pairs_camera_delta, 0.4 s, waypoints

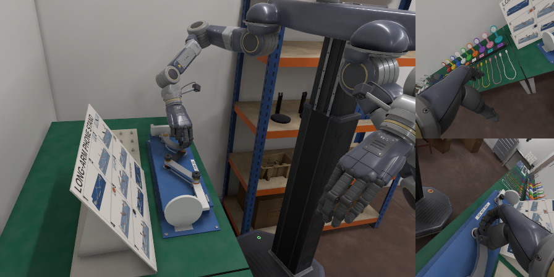R -88 15 1069, -6 88 47, 46 44 -77, 19, tips 12 28 124, 25 61 125, 6 63 126, -10 43 56, -22 42 51. L 248 113 536, -6 88 47, 87 -19 47, 96, tips 15 12 123, 21 -106 124, 4 -106 125, -13 -107 122, -28 -104 102. Base. Camera 613, 6 -88 -47

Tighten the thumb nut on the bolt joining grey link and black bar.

R: position x=+0 y=-1 z=-1 rotation rx=-1.0 ry=+11.8 rz=+6.7 grip=-15 thumb thumb_x=+10 thumb_y=+15 thumb_z=-4 index index_x=-2 index_y=-6 index_z=-2 middle middle_x=-1 middle_y=-11 middle_z=-5 ring ring_x=+0 ring_y=+0 ring_z=+0 little little_x=+0 little_y=+0 little_z=+0 | L: position x=+1 y=+0 z=+0 | base forward=+0 left=+0 turn_left=+0.0
